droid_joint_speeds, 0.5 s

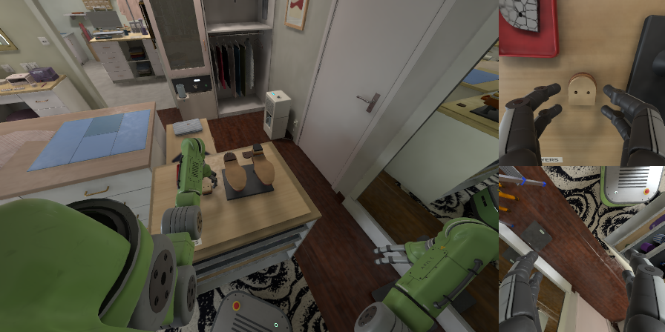R joints 33 -9 55 72 105 164 -18, 422 -420 99, 0 0 -100, 0 100 0, 126, tips 18 -74 147, 18 74 147, -18 74 147, -18 -74 147. L joints 27 1 66 34 135 127 -125, 508 412 66, -1 0 -100, 59 -81 0, 63, tips 18 39 146, 18 -40 147, -18 -40 147, -18 40 146. Torso joints 763. Base. Head 20 47. Camera 108 27 756, 64 23 -73, 34 -94 0

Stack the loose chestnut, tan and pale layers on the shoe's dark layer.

[0.00, 0.00, 0.00, 0.00, 0.00, 0.00, 0.00, 0.00, 0.000, 0.000, 0.000, 0.000, 0.000, 0.000, 0.000, 0.000, 0.000, 0.000, 0.000, 0.000, 0.00, 0.01, -0.17, 0.04, 0.11, -0.18, 0.11, 0.59, 0.000, -0.014, 0.000, 0.000, 0.013, 0.000, 0.000, 0.012, 0.000, 0.000, -0.013, 0.000, 0.000, 0.000, 0.000, 0.000, 0.00, 0.00]
